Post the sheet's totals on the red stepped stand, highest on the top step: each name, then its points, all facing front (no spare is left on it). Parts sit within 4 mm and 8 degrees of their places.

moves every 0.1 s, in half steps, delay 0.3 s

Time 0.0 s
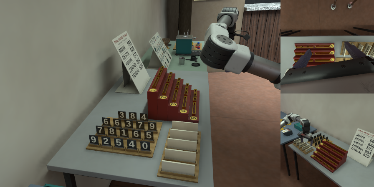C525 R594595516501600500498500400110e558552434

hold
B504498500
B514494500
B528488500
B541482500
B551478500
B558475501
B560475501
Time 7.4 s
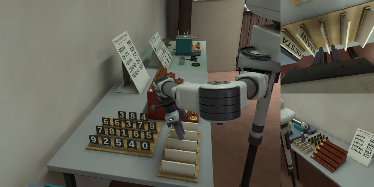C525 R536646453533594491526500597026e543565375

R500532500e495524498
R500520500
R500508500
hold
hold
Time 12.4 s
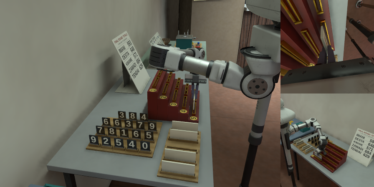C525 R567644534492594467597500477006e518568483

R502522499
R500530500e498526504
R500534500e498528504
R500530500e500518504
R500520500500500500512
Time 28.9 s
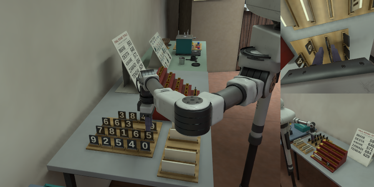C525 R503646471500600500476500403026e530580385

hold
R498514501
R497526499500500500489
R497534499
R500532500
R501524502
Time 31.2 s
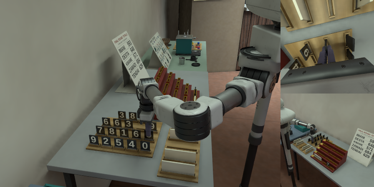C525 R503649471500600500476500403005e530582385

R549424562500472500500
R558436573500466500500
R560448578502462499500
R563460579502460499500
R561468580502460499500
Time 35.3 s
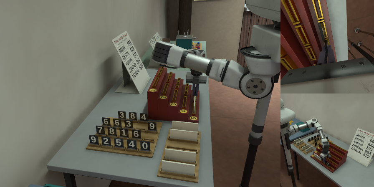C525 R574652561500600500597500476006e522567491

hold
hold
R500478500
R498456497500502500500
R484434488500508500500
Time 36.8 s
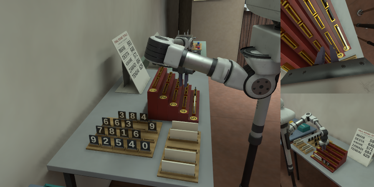C525 R548628542500600501580501440024e512556457

R414476429500538500500
R413482427500538500500
R413490427498538501500
R413498427498536501500
R413506427498538501500
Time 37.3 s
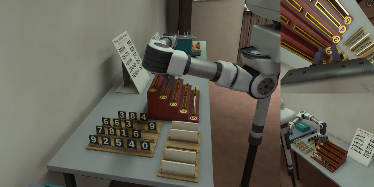C525 R527621525500600501557501418026e512558432

R412512426500538500500
R412518426500538500500
R415524427500538500500
R417530427498540501500
R420536428498540501500
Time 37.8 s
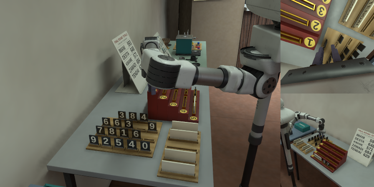C525 R505622506500600501528500404026e515564414

R422540427498540501500
R427550429500540500500
R435558434500536500500
R450564448500530500500
R464562465498520501500
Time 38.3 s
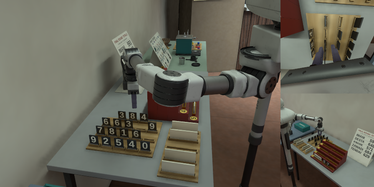C525 R484630488500600500494500400026e519571402

R483552482498510501500
R494538494501504502500
R500524500
R500514500
hold
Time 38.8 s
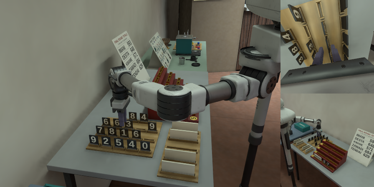C525 R475645478501600500476500403026e520579399

hold
hold
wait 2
R501512502
R501524502500500500489
R501530502
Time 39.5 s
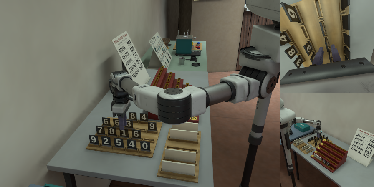C525 R475647478500600500475500403026e520580399

R500526500
R500520500
R500512500
R500506500
hold
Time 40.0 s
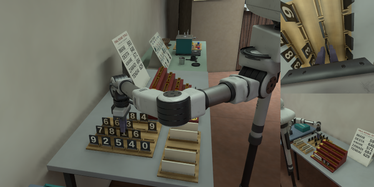C525 R475653478500600500475500403015e520583399

R500500500500498500485
hold
hold
hold
hold
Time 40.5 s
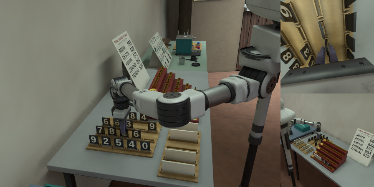C525 R475654478500600500476500403015e519583400

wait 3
R500478500
R502452503
R510426517500494500500
R521416534500486500500e493466516
R541416553499478498500e488462527
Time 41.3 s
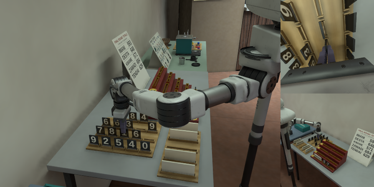C525 R475652478500600500476500403005e520581399

R557426564499472498500
R575438568500468500500
R587448564500468500500
R594458560500468500500
R598466559500468500500
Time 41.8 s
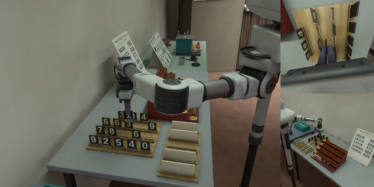C525 R484632489500600500492500400005e517571405

R599472561500468500500
R600476563502468499500
R597480567502468499500
R595484570502468499500
R592488577500468500500
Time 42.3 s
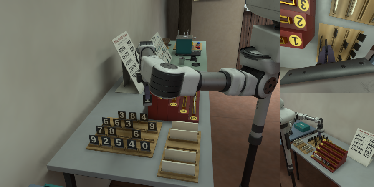C525 R508623505499600500520500402005e515563415

R589490580500466500500
R587494584500466500500
R583496586502466499500
R579500591502468499500
R574502594502468499500
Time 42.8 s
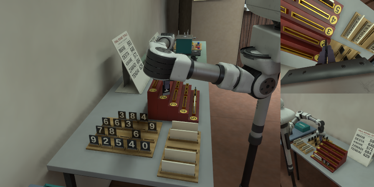C525 R531619523499600500547500412005e512556437

R571504598502468499500
R568506599502468499500
R566508600500468500500
R566510600500468500500
R566512600503468501500
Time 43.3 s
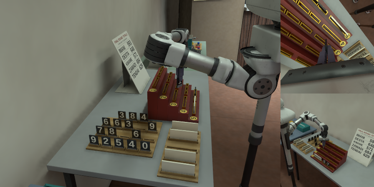C525 R551619546500600500569500428005e515553466

R563514600503466501500
R564520597503464501500
R565530594500464500500
R561550583502464499500
R552568567502466499500
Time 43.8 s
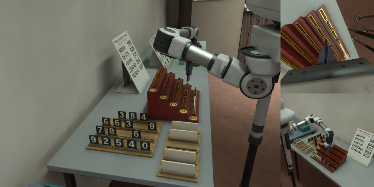C525 R569623574500600500589500454005e528555493

R534580540503476501500
R518578520501488502500
R504564507
R501544502
R499526498
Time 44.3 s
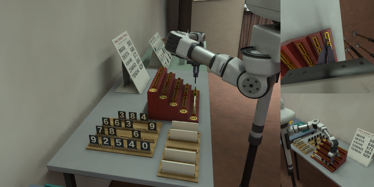C525 R581639588500600500597500476005e538564509

R499514498
hold
hold
hold
R499508498
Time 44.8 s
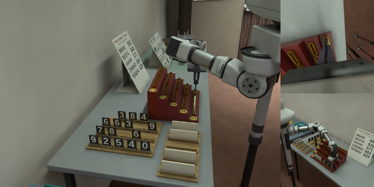C525 R581646588500600500597500476005e538568510

R499518498500498500500
R499524498
R500524500
R498518501
R498512501500500500512
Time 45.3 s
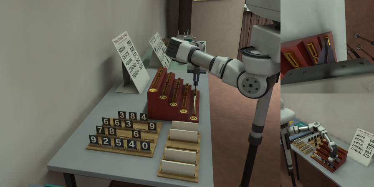C525 R580649588500600500597500477005e538569510

R500506500
hold
hold
hold
hold
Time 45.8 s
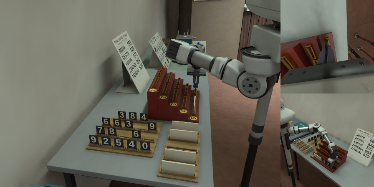C525 R580651588500600500597500477017e538571510

hold
hold
hold
R500478500
R498454497
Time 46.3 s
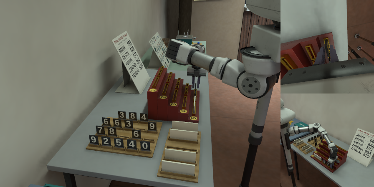C525 R580652588500600500597500477017e538571511

R491434480500494500500
R484432459498488501509
R472438431497480499500
R466448411496474500500
R460462396496470500500
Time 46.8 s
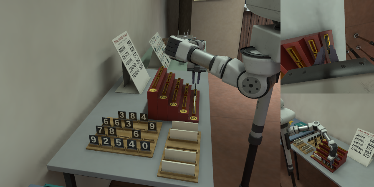C525 R579641584499600500598500480017e535564506

R459472392496470500500
R458484390496468500500e448482403
R458492390495468498500e447504402
R456500389495468498500e453502396
R456502389495468498500e462492393
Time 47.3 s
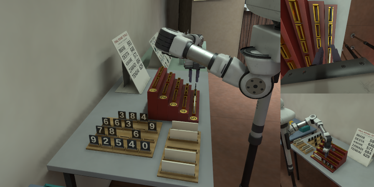C525 R569631560500600497600501505026e523554485

R458502388496468500500e471488388
R458502388495468498500e469518384
R458504390496468498500e475524379
R457504391496468498500e486514374
R457504391496468500500
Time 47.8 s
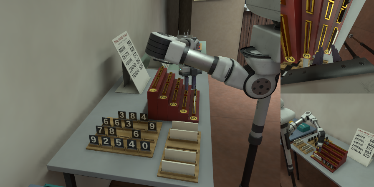C525 R558631532502600494595500532026e513554458

R458502390495468498500
R458502390496468498500
R458500390496468498500
R460500389496468498500
R463500390496468498500
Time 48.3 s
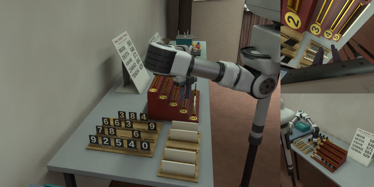C525 R548632505506600492582500557026e514555425

R463498390496468498500
R466496391496468498500
R467496390496466498500e586504384
R471498388496466498500
R477504387498466497500
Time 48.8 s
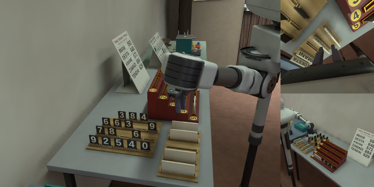C525 R538631477510599492563500577026e529554393

R483512388498466497500
R488524390498468497500
R494536396496470498500
R498550419496476498500
R499556445499484498500
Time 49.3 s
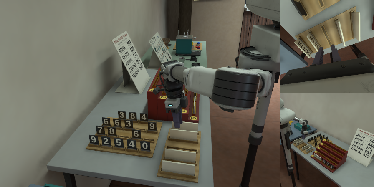C525 R532633449515599495538499593026e555556369

R499550473
R500538488
R500524500498500501500
R501514502
hold
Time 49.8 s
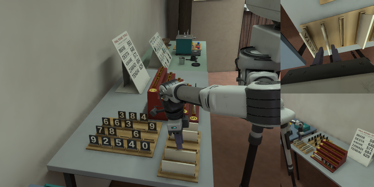C525 R532646436517598496526499597026e565561362

R500502500
hold
hold
R500512500
R500524500500500500489
R498530501
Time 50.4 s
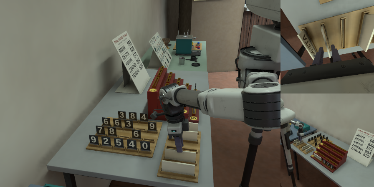C525 R532647436517599495526500597026e564562363

R498528501
R500522500
R500514500
hold
hold
